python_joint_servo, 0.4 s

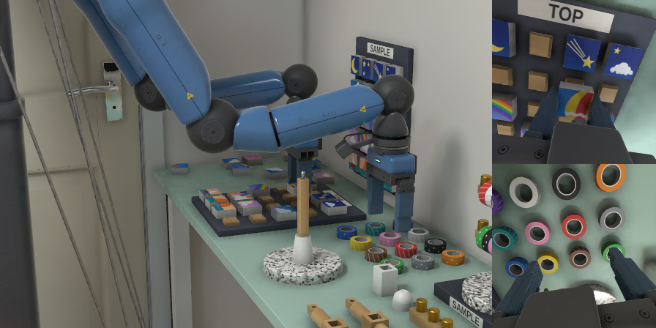R joints 17 23 82 0 -105 -17, 549 -362 77, 0 0 -100, 0 -100 0, 94. L joints -35 25 77 0 -101 34, 491 -76 61, 0 0 -100, -3 -100 0, 41. Torso joints 709. Base. Camera -149 -1628 568, 31 91 -26, 95 -32 -1
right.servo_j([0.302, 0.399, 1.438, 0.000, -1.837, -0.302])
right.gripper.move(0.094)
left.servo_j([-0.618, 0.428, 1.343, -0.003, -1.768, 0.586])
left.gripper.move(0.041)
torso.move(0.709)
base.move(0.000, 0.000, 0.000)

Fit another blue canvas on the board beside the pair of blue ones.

left.servo_j([-0.616, 0.424, 1.331, -0.001, -1.751, 0.585])
left.gripper.move(0.032)
